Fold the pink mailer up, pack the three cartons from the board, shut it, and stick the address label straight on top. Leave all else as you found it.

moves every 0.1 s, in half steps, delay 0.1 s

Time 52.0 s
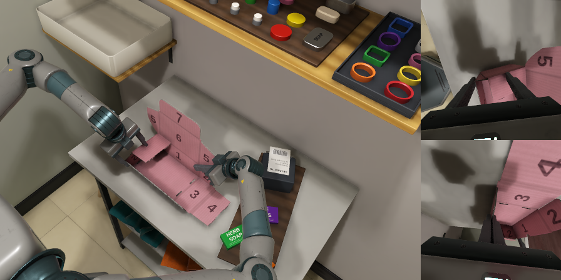C551 R504771436442567546436497424003e538724320 L449766444520595525563468571087e366696475

R467508508498494500500 L532560468466538530500
R502502500500500500500 L502500500500500500510
L498502498
L495502505500490502491
R502502498
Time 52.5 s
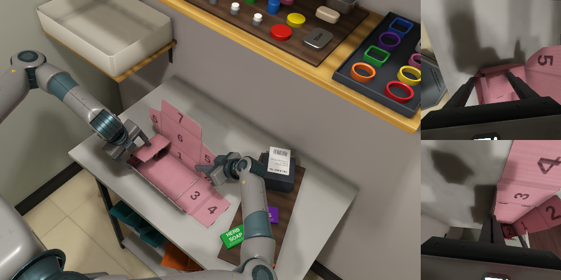C551 R505771436441566546435495424003e538724320 L451766444522593528560464571097e368697475

hold
hold
hold
hold
hold
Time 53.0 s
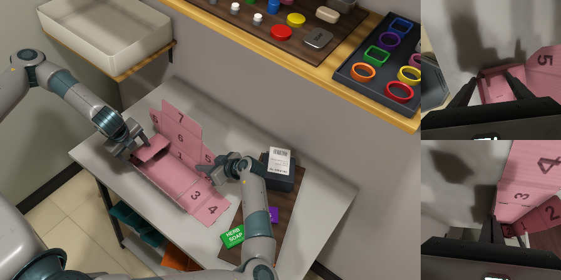C551 R505771436442567547435496424002e539723320 L451766444520595525564468570087e368696475

R500504498502500498500 L504498502498504500500
R499506496504500497500 L509496507496506499490
L515496510496506499500
L519496510496502501500
L515500506
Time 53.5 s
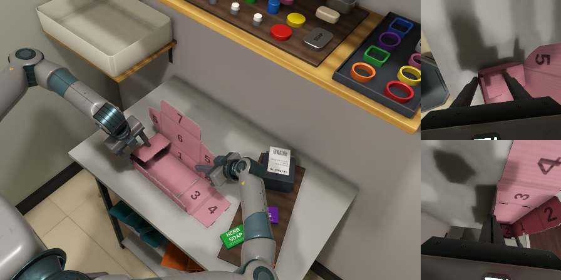C551 R505771436443567548434498425002e539723319 L452765445520595522566470569077e367695475

L510502501
R498508498
hold
hold
L505508495498506502500
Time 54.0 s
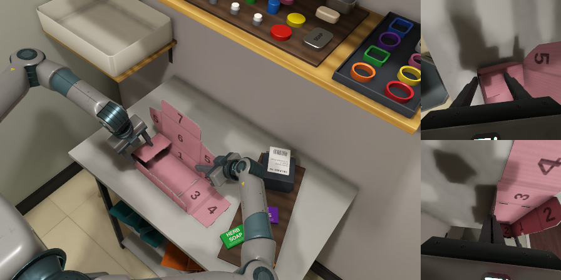C551 R505771436443567548434498425002e539724318 L453766446520596522566471569077e368695475

L509514489493512505500
L516520484489518509500
L519522480486522514500
L517534480481528520500
L509542481479532525488
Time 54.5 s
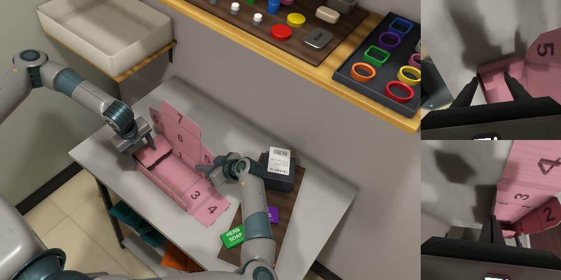C551 R505771436443567548434498425003e539723318 L456768443516598514575479563077e370696474

L486542482478532529500
L462538481478530529470
L449528485485534522500
L448520495493538511460
R499508496500498500500 L461512507498542504462
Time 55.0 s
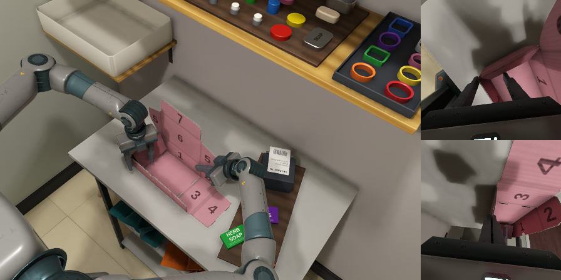C551 R505771436443566548434498424002e539723319 L451776440498600498590502544056e375698473

L474506515500542502500
L479506520501542504500
L483504522502540502500
L488502517502528502500
L491502511502514502466
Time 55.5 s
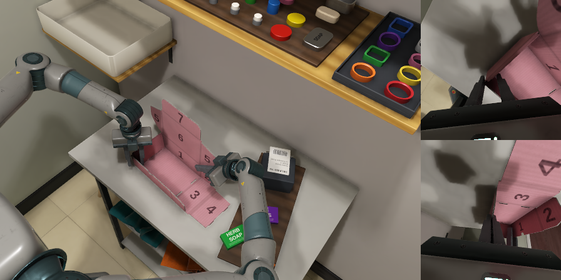C551 R505771436443566549434498425003e539723318 L447777442498600498599502514034e371698474

L493500507
R501508496
hold
hold
hold
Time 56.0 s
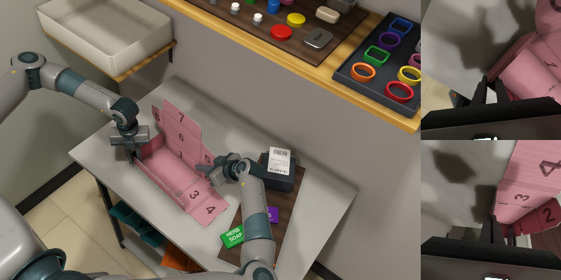C551 R505771436443566549433498426003e539724318 L447776443502600499599498510020e367698475

hold
hold
hold
hold
hold
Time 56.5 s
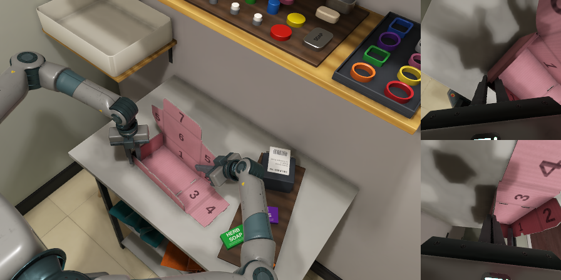C551 R505771436443566549433498426003e539724318 L447776443503600499599497512019e367698475

hold
hold
L492510499501504522500
L492512499500506530500
L490514499499510538500
